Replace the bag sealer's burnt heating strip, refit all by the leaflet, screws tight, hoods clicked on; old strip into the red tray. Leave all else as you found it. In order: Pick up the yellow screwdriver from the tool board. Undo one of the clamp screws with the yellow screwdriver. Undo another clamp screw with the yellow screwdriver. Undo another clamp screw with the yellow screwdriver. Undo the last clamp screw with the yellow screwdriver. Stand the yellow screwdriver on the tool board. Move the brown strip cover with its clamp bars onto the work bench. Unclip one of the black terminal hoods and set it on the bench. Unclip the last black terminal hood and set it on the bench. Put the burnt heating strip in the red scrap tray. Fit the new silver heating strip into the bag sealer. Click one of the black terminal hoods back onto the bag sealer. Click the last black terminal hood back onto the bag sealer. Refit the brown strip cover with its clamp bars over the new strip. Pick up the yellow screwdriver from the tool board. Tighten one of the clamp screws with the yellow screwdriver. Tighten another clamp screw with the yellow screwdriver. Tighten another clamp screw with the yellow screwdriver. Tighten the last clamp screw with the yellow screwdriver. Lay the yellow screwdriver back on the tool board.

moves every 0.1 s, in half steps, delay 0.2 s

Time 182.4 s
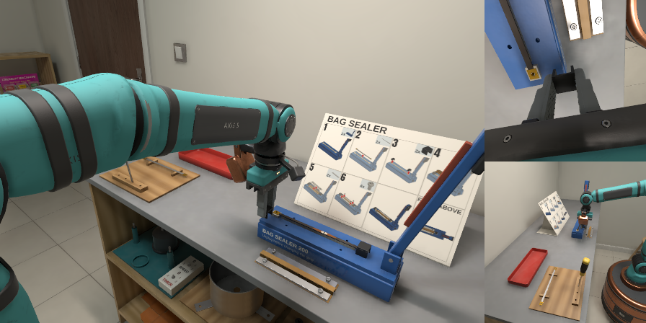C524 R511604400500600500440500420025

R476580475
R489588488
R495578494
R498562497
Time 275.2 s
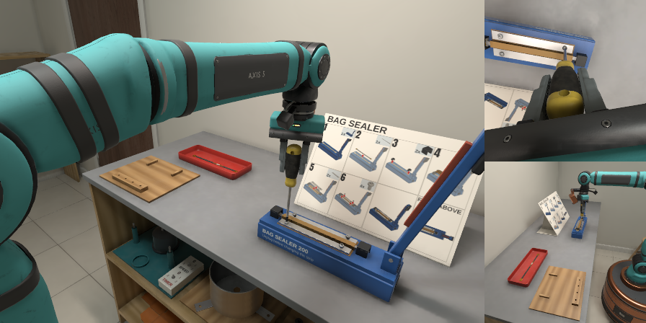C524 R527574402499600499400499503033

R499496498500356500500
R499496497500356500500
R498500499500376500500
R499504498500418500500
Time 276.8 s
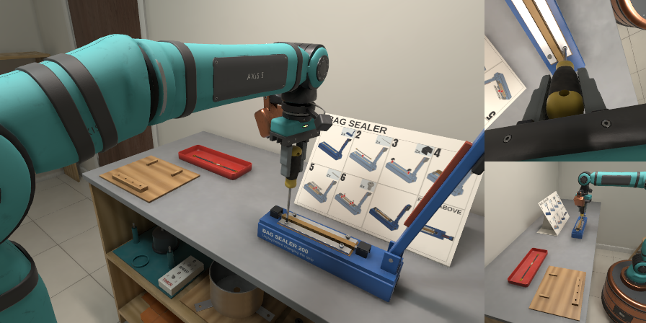C524 R527575402500600499411500454033

R498502499502646501500
R498502500500646500500
R498502498500646500500
R497502499500646500500
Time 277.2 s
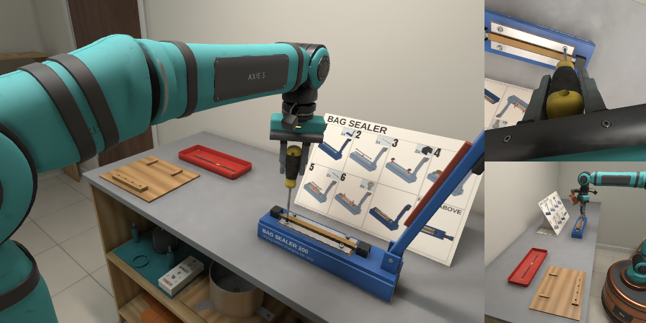C524 R527575402499600499403500523033

R499502498500648500500
R499502499500648500500
R498502499500646500500
R498502499500646500500
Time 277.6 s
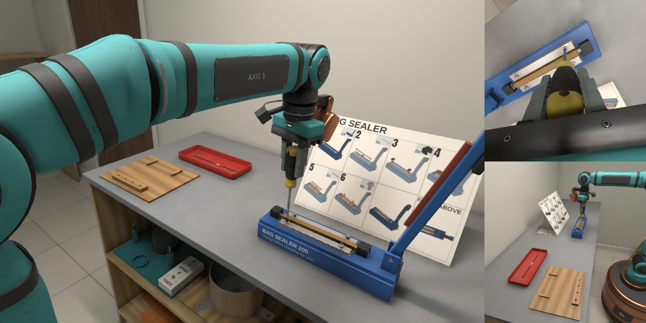C524 R527575402499600500449500586033

R498502500500646500500
R498502498500646500500
R498502498500646500500
R499502498500646500500
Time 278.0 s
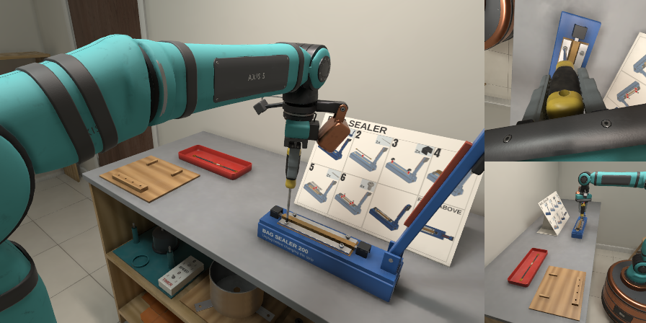C524 R527575402499600500537500593033

R499502498500648500500
R499502499500648500500
R498502499500646500500
R499502497500646500500
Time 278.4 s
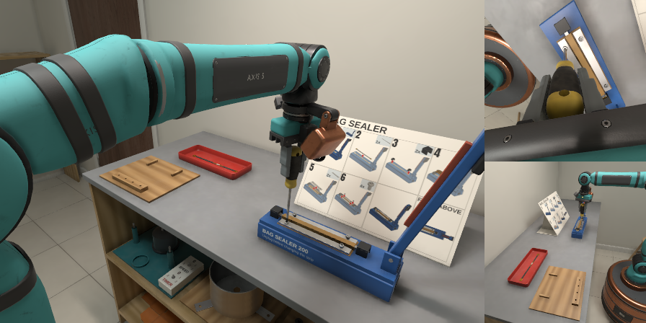C524 R527575402500600500593500537033

R498502498500644500500
R498496498500610500500
R498490498
R499488498500492500500
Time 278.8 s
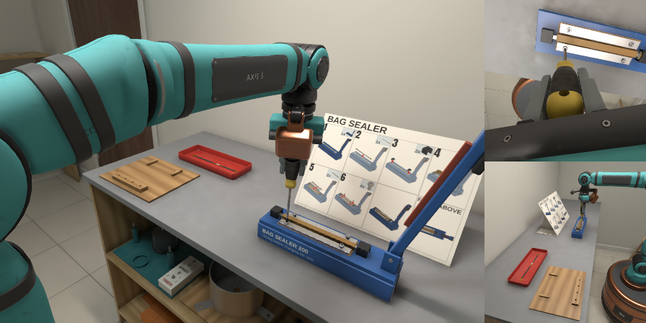C524 R527575402501600500593500462033

R499488498500430500500
R499494498500384500500
R497498499500364500500
R498500498500358500500
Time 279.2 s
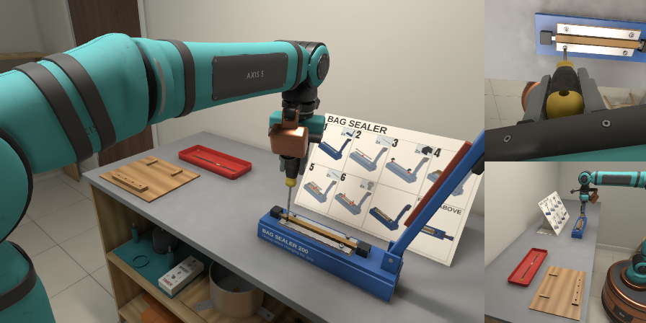C524 R527574402500600500599500483033

R498500500500358500500
R498500500500358498500
R498498499501358498500
R498498499501356498500
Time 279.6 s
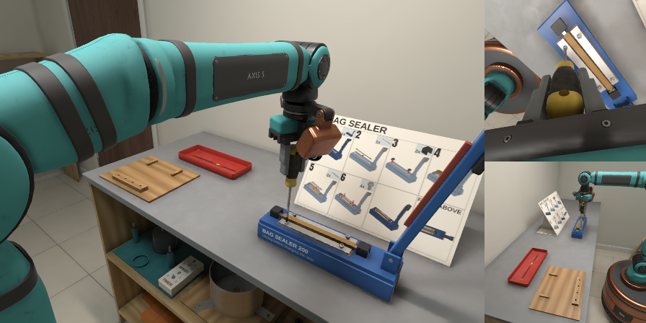C524 R527574402500600500581500559033

R499496499500356500500
R499498498500356500500
R497496499500356500500
R498496498500356500500
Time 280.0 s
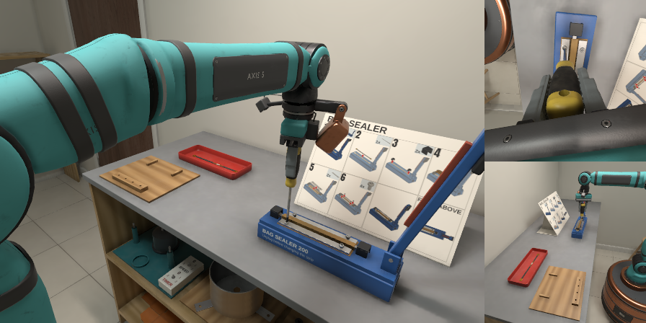C524 R527574402500600500514500599033

R496496498502356500500
R499498498502356501500
R498498499502356501500
R498498499500356500500
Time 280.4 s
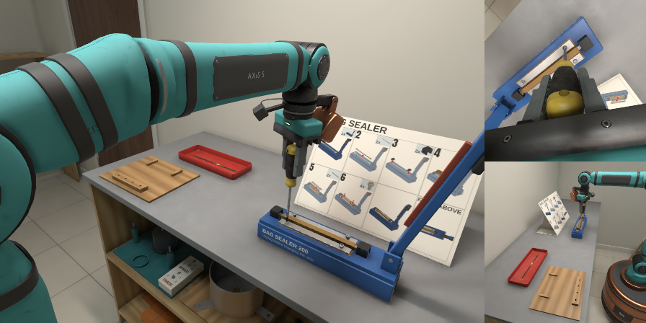C524 R527574402500600500446500584033

R499498498500356500500
R496496497500356500500
R497496497500356500500
R498496498500356500500
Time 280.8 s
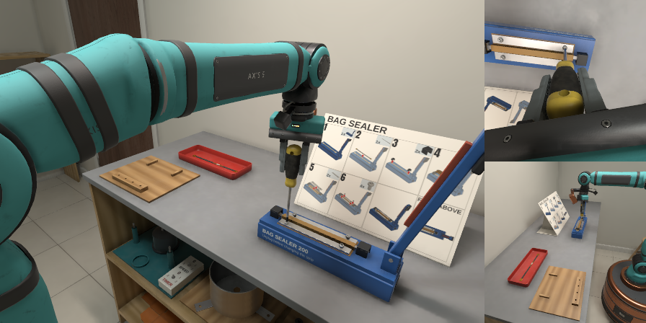C524 R527574402500600500400500509033

R498498498500356500500
R499498497500356500500
R499498497500356500500
R498500499500384500500
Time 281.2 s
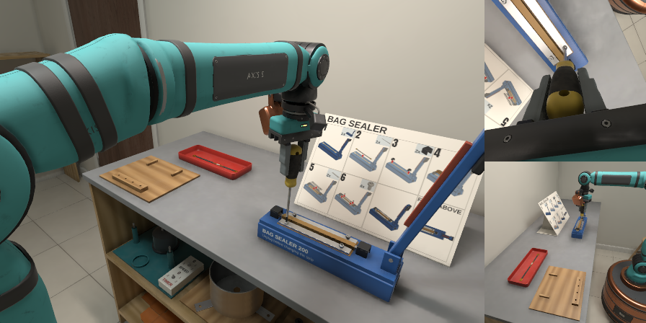C524 R527574402500600500425500434033

R499506498500428500500
R497506499498496501500
R497504499500564500500
R497502499500612500500
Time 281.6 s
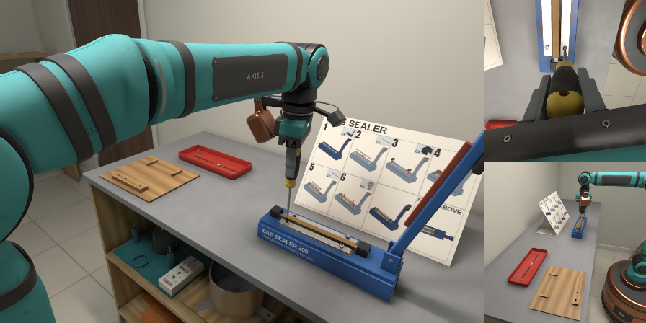C524 R527575401500600500465500406033

R497502499500638500500
R499502498500648500500
R499502499500650500500
R498502499500650500500
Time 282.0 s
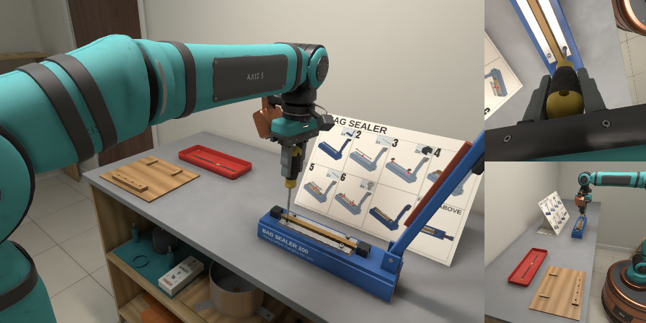C524 R527575402500600499419500441033

R498502499500650500500
R498502500500652500500
R498502498500652500500
R498502499500624500500
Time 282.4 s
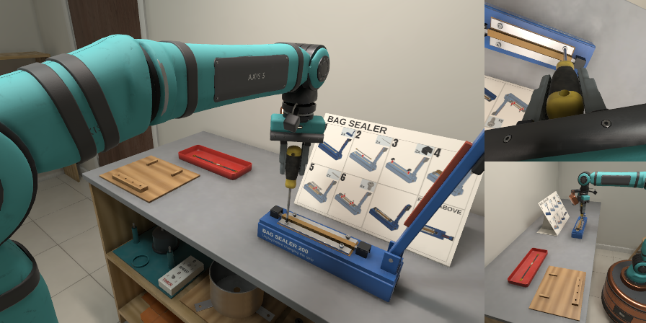C524 R527575402499600499404500529033

R497502499500580500500
hold
hold
hold
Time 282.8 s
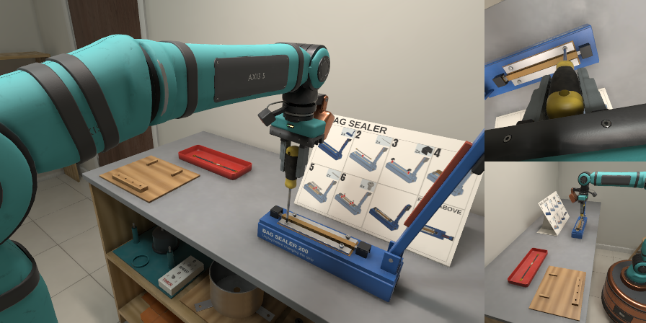C524 R527575402499600499431500572033

hold
R499502499501504501500
R499502499501502501500
R499502499501498501500
R499502499501496501500
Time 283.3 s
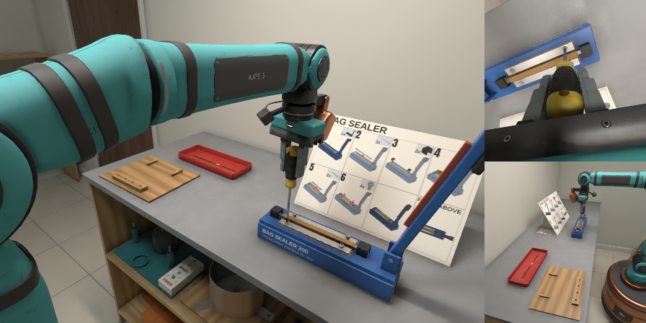C524 R527575402499600499431500573033

R499496499
R499490499
R499480499
R496470499501498499500
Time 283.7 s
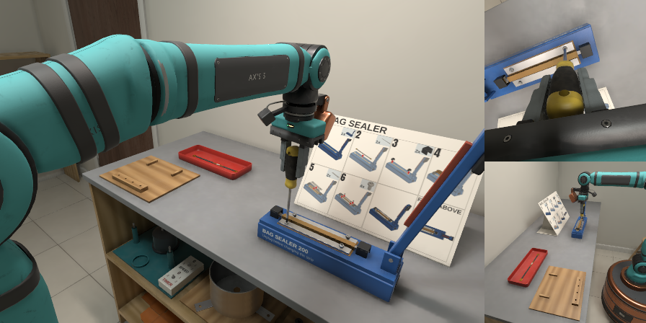C524 R527575402499600499430500571033

R497468500501492499500
R500478500501482499500
R503488503500458500500
R504492504500432500500
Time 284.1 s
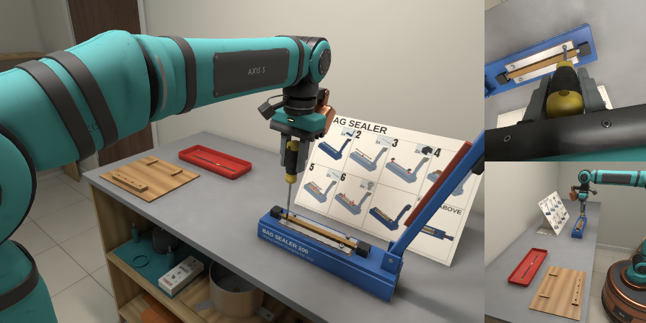C524 R527571402499600500427500569033

R505494506500400500500
R506494508502376499500
R508492512502362499500
R510492512502354499500
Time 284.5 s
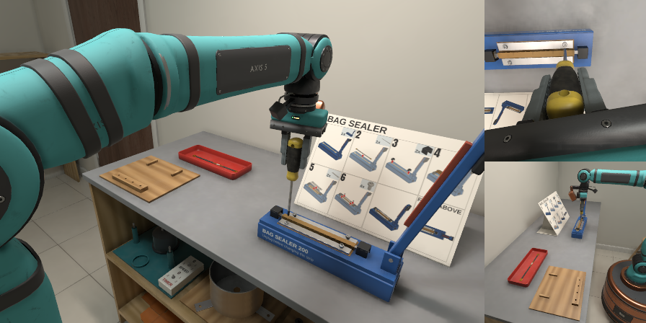C524 R528570403499600500407499536033

R509492513500352500500
R511494511500352500500
R511492512500352500500
R509492512500350500500
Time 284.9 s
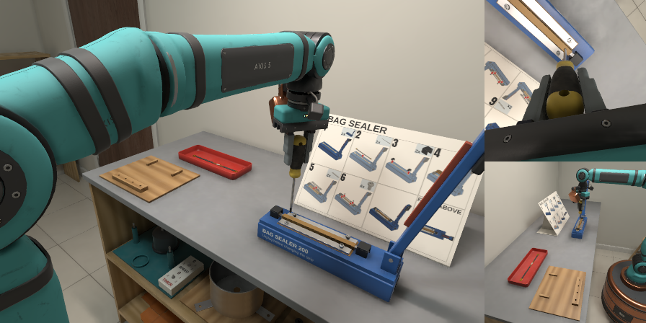C524 R530570405500600500414500448033

R509492514499350499500
R509494513499352498500
R510494513499364498500
R508494511500380500500
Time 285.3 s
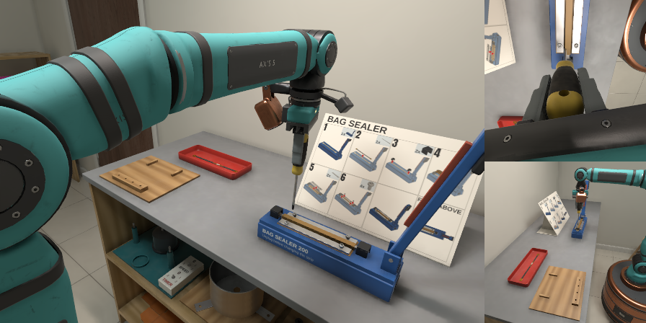C524 R532569408500600500481500402033

R506494508500410500500
R503494505500436500500
hold
R498496499501482498500
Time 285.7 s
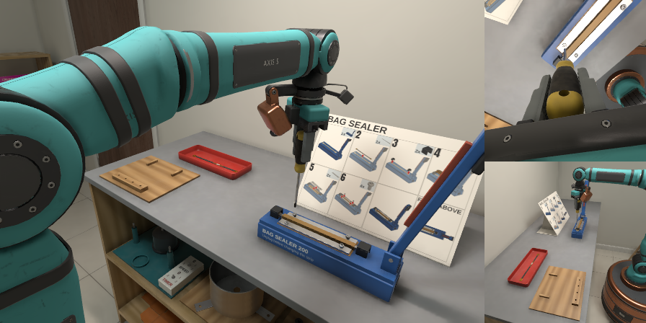C524 R533568409500600500534500406033

hold
hold
hold
hold
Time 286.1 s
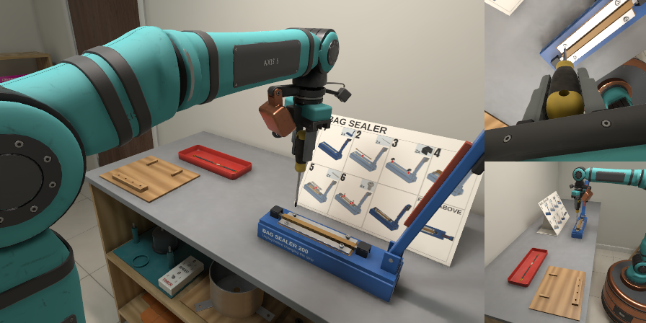C524 R533568409501600500544500410033

R498502499
R498508499
R498516499
R498522499500502500500
R496524498
R496522498
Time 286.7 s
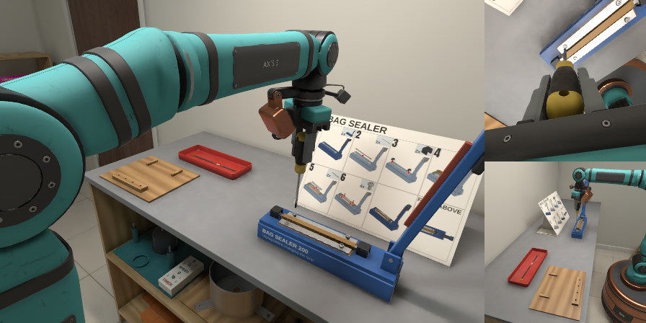C524 R533570409501600500544500410033

R498516499
R498510499
hold
R498502499500508500500
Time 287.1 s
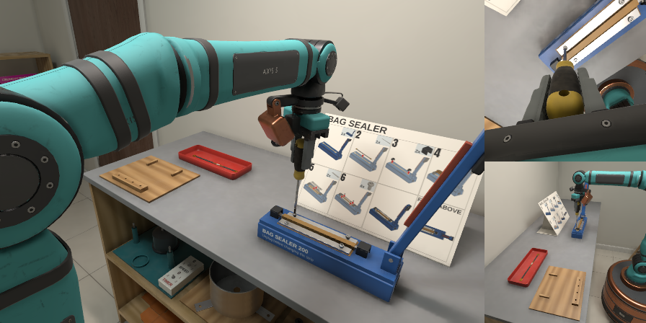C524 R533574409501600500544500410033

R498502499500546500500
R498502499500590500500
R498502499500626500500
R499502498500642500500
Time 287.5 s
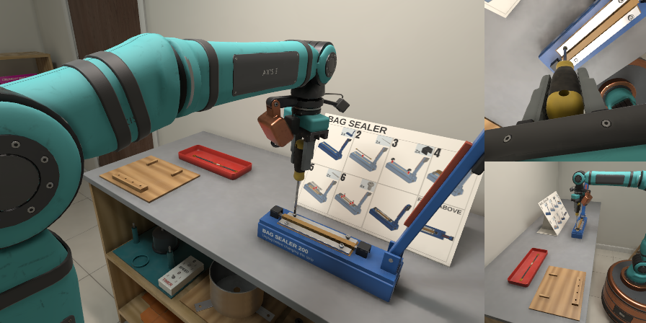C524 R533574410501600500533499405033

R498502498502646500500
R498502498502648500500
R497502499500648500500
R497502499500650500500
